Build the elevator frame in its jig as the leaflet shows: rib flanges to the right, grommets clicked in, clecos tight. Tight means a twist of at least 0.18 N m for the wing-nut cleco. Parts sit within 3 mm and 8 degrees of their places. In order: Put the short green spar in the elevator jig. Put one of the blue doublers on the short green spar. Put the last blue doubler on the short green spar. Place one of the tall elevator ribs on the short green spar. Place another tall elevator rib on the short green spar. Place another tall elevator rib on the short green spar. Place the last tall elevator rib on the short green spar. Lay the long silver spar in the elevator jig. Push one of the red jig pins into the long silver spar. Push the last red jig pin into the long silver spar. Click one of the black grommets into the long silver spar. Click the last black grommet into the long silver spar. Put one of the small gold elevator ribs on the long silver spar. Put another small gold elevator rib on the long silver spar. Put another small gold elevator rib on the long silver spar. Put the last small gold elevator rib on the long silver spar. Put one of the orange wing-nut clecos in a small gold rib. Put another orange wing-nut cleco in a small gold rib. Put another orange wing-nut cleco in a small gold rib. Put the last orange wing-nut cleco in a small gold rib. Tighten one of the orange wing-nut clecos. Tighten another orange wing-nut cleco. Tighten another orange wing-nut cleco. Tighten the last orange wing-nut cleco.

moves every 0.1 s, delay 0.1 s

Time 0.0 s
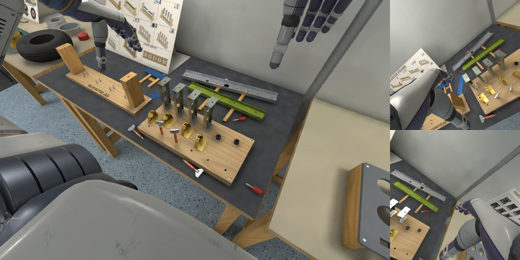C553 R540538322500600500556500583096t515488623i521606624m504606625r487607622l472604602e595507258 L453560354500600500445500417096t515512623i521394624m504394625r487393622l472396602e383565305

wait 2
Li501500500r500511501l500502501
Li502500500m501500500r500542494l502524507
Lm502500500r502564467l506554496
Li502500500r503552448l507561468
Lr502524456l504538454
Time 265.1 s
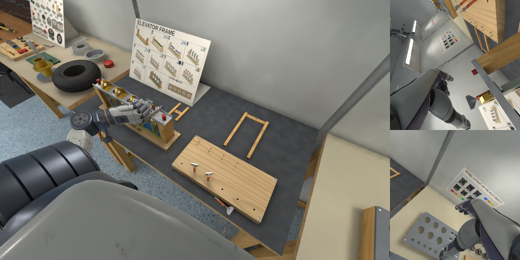C553 R646538235500600500556500583096t515488623i521606624m504606625r487607622l472604602e624549159 L458617366549509587413505548060t515503625i515400625m506457574r490460566l478461559e409624258

L529509461486504510500t500489500i500512500
L531511460486504510500t500490500i500510500e480482482
L532512462485504510500t500486500i500511500
L532513462485504510500t500487500i500511500
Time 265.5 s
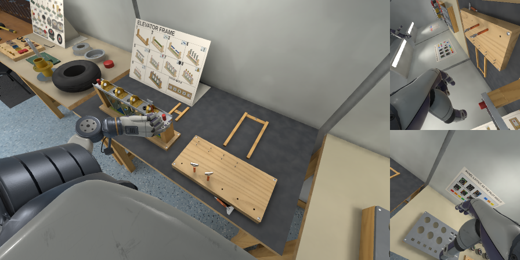C553 R646538235500600500556500583096t515488623i521606624m504606625r487607622l472604602e624549159 L469622352549531581414503551040t515491625i515413626m506457574r490460566l478461559e403618251

L533514463486504510500t500490500i500511500
L533516464486504510500t500492500i500512500
L534517465486504510500t500491500i500513500
L534517465486504510500t500490500i500513500
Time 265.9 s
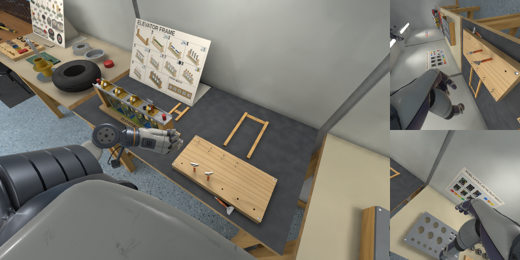C553 R646538235500600500556500583096t515488623i521606624m504606625r487607622l472604602e624549159 L484629336547554570417502555020t515477625i515427626m506457574r490460566l478461559e397612251

L534518466486504511500t500496499i500506499e506509522
L535519467486504511500t502481494i503520494m500500498r500500498l501500498e514516524
L535519468486504511500t500496499i501506499m500499500r499500500l501500500e521521524
L535519468487504511500t501484495i502517495m500500498r500500498l500500499e527524523
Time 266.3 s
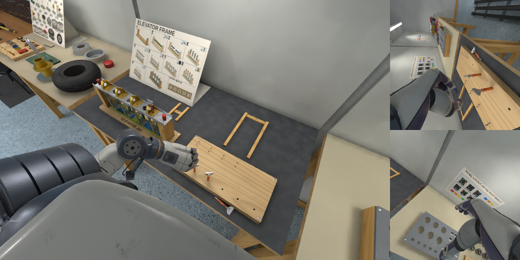C553 R646538235500600500556500583096t515488623i521606624m504606625r487607622l472604602e624549159 L498638320540574554420500559000t516463622i517444623m506457573r490460565l479461559e399616260

L535520468487504510500t499506503i499492503m500500501r500500501l500500501e533526520
L535522468486503510500t500496499i501504499m500500499r500500499l500500499e538526516
L534523468486503511500t499507503i498491503m500500501r500500501l500500501e541524512
L533524469487504510500r500500501e542521508
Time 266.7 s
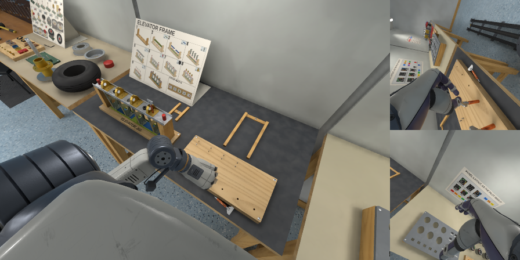C553 R646538235500600500556500583096t515488623i521606624m504606625r487607622l472604602e624549159 L513648306529588537423499563000t516461623i517446624m506456573r490460565l479461558e413626268

L531526472489504509500e538517503
L527527476490503508500t500503500i500497500
L517525484493502505500
L508522492496501502500
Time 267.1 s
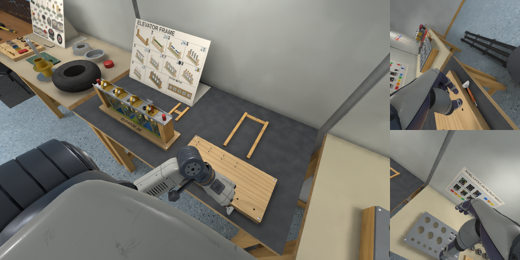C553 R646538235500600500556500583096t515488623i521606624m504606625r487607622l472604602e623549159 L525659294518596521426500567004t515467625i516439625m506456574r490460566l478461559e429634270

L502513497
hold
L500500499
hold
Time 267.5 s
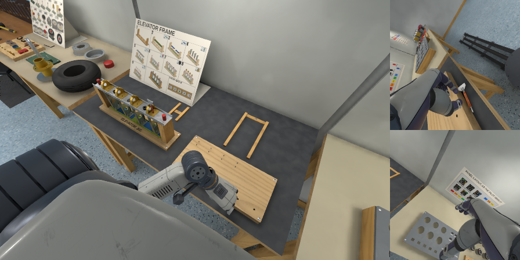C553 R646538235500600500556500583096t515488623i521606624m504606625r487607622l472604602e624549159 L526664293518597519426500567005t515468624i516439625m506456574r490460566l478461559e431634269

L501501500
L502507501
L503514502
L502516502500500501500
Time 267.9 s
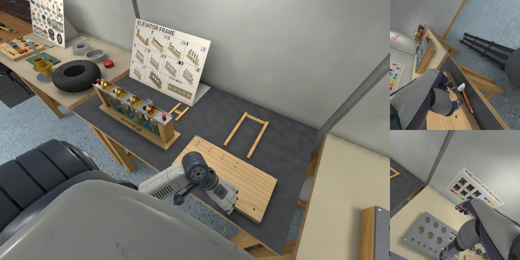C553 R646538235500600500556500583096t515488623i521606624m504606625r487607622l472604602e624549159 L526666293518597519426500567005t515468624i516439625m506456574r490460566l478461559e430634269

L501513501e502501495
L501511500
L500509500
L500505500
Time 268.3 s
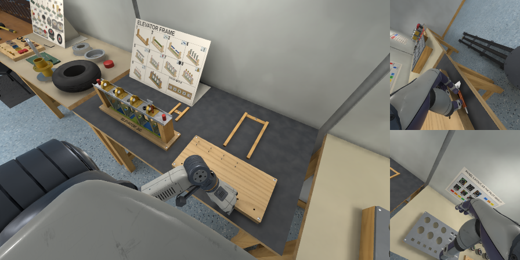C553 R646538235500600500556500583096t515488623i521606624m504606625r487607622l472604602e624549159 L527671293517597519426500567005t515468624i516440625m506456574r490460566l478461559e431635268

hold
Li499498501
hold
hold
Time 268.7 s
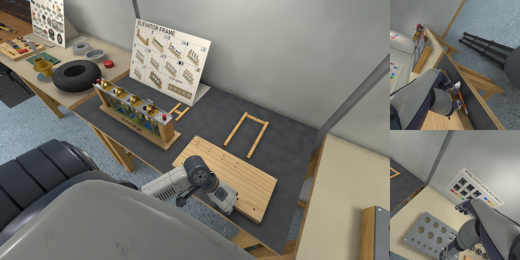C553 R646538235500600500556500583096t515488623i521606624m504606625r487607622l472604602e624549159 L527672293518597519426500567005t515468624i516440625m506456574r490460566l478461559e432635268

Li499497501
hold
L501504500i499496501
L503503499
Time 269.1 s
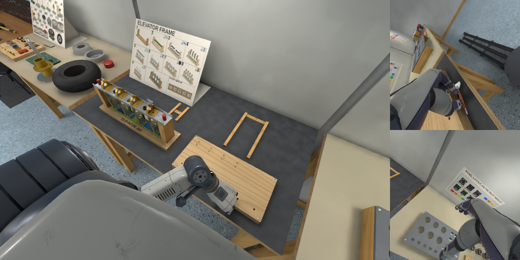C553 R646538235500600500556500583096t515488623i521606624m504606625r487607622l472604602e624549159 L527671293518597519426500567004t515468624i516440625m506456574r490460566l478461559e432635268

L508503495i499495501
L515503491t500499500
L521503486i500499500
L526502483t502497500e517505499
